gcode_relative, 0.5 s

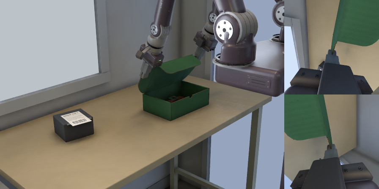R 469 -175 972, 45 1 -89, 89 -4 45, 2. L 484 161 972, 44 -3 -90, -89 4 -45, 2. Base. Camera -543 1196 1426, 67 -66 -35, -71 -70 -3

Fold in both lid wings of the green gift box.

T1 G91 G1 X-29.8 Y1.6 Z-20.9 A-0.2 B-17.5 C0.0 S0.0
T2 G91 G1 X-30.0 Y1.0 Z-21.7 A-1.1 B-17.5 C0.0 S0.0
